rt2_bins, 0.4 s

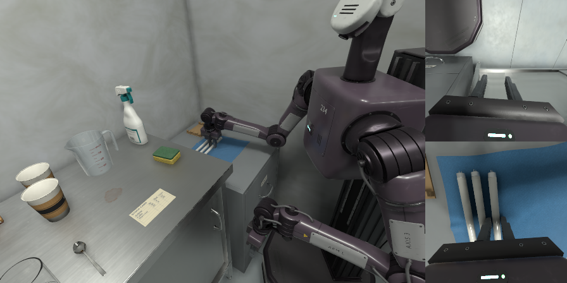R 512 -425 725, -2 -13 -99, -88 48 -5, 21. L 331 139 620, 17 7 -98, 53 83 15, 40. Base. Camera 397 580 1401, 9 -84 -54, -99 -5 -9

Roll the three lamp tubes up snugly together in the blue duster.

0 129 129 135 128 128 128 205 128 128 128 128 128 128 163 128 128 128
